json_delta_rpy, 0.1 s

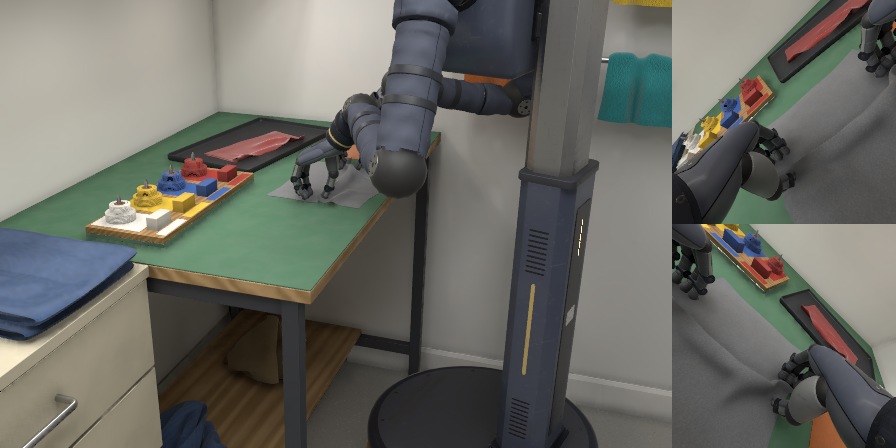R 406 -47 15, 0 0 -100, 93 38 0, 26, tips 16 29 123, 21 69 125, 4 70 125, -12 66 122, -28 68 109. L 355 157 14, 1 0 -100, -99 -14 -1, 23, tips 16 -31 123, 21 -69 125, 4 -68 124, -12 -65 122, -27 -67 109. Base. Camera -579 1457 596, 52 -76 -38, -83 -56 0

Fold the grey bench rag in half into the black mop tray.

{"right": {"grip": 0.30}, "left": {"grip": 0.27, "thumb": {"thumb_x": -0.5, "thumb_y": 1.6, "thumb_z": 0.2}, "middle": {"middle_x": 0.0, "middle_y": 0.4, "middle_z": 1.1}, "ring": {"ring_x": 0.0, "ring_y": -1.7, "ring_z": 0.0}, "little": {"little_x": -0.1, "little_y": -1.7, "little_z": 0.0}}}
